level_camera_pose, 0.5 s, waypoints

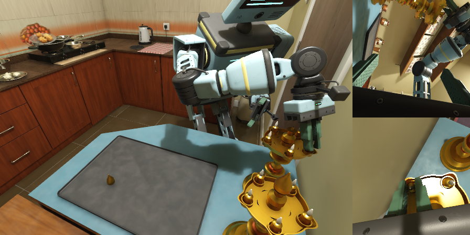R 346 322 345, 16 88 -45, -95 1 -31, 14. L 361 456 697, -56 -21 -80, 25 -96 8, 110. Base. Camera 578, -1 56 83, 100 1 0
R587581336516588455405501469014 L590614424444479420525404508110 B500500500

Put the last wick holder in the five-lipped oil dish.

R587581336516588456405502469028
